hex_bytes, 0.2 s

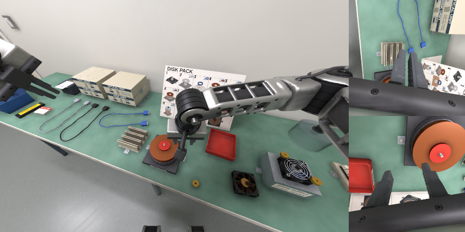R 34 371 232, -1 98 19, -100 -2 2, 48. L -351 190 279, 0 88 48, 42 -44 80, 6. Base. Head 0 46. Camera 534, 0 72 70, 100 0 0

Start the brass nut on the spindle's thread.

8C565B7DB82998C83E8FE800800800800800800ECD800800800800800
